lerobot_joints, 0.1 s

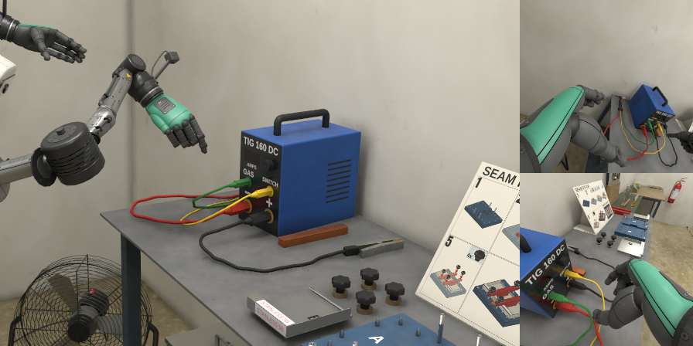R joints 132 38 -84 96 60 -113 131, 641 -190 223, 49 11 -86, 24 -97 1, 32, tips 15 14 125, 15 79 126, 6 43 74, -10 40 66, -22 39 60. L joints 120 74 -28 132 93 -92 115, 410 185 380, 49 -72 -49, -83 -56 -2, 96, tips 15 12 123, 21 -106 124, 4 -106 125, -13 -107 122, -28 -104 102. Torso joints 90. Base. Camera 143 -1715 663, 38 88 -30, 92 -39 4
{"right_j1.pos": 132.2, "right_j2.pos": 37.7, "right_j3.pos": -83.6, "right_j4.pos": 96.2, "right_j5.pos": 60.3, "right_j6.pos": -112.5, "right_j7.pos": 131.2, "right_grip.pos": 33, "right_thumb_x.pos": 14.5, "right_thumb_y.pos": 14.4, "right_thumb_z.pos": 124.6, "right_index_x.pos": 15.1, "right_index_y.pos": 78.9, "right_index_z.pos": 125.6, "right_middle_x.pos": 6.4, "right_middle_y.pos": 43.1, "right_middle_z.pos": 74.4, "right_ring_x.pos": -10.0, "right_ring_y.pos": 40.1, "right_ring_z.pos": 65.9, "right_little_x.pos": -21.7, "right_little_y.pos": 39.4, "right_little_z.pos": 59.5, "left_j1.pos": 120.0, "left_j2.pos": 74.4, "left_j3.pos": -28.4, "left_j4.pos": 132.3, "left_j5.pos": 92.6, "left_j6.pos": -92.0, "left_j7.pos": 115.4, "left_grip.pos": 100, "left_thumb_x.pos": 15.0, "left_thumb_y.pos": 12.0, "left_thumb_z.pos": 123.1, "left_index_x.pos": 21.1, "left_index_y.pos": -105.6, "left_index_z.pos": 124.2, "left_middle_x.pos": 4.0, "left_middle_y.pos": -106.2, "left_middle_z.pos": 125.3, "left_ring_x.pos": -12.6, "left_ring_y.pos": -106.9, "left_ring_z.pos": 121.5, "left_little_x.pos": -28.1, "left_little_y.pos": -104.4, "left_little_z.pos": 102.2, "t1.pos": 89.6, "forward.pos": 0.0, "left.pos": 0.0, "turn_left.pos": 0.0}

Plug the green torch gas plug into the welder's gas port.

{"done": true}
